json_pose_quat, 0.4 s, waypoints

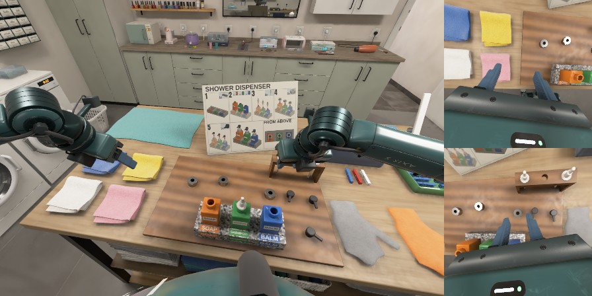R 494 -120 202, 43 8 -90, 18 -98 0, 34. L 406 324 239, 40 -7 -91, -17 -98 0, 68. Base. Camera 112 12 580, 74 11 -66, 14 -99 0
{"right": {"position": [0.494, -0.120, 0.202], "rotation": [0.021, -0.971, -0.090, -0.222], "gripper": 0.034}, "left": {"position": [0.406, 0.324, 0.239], "rotation": [0.019, 0.974, -0.085, 0.208], "gripper": 0.068}, "base": [0.000, 0.000, 0.000]}

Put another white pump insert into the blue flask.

{"right": {"position": [0.600, -0.235, 0.176], "rotation": [0.012, -0.973, -0.061, -0.224]}}
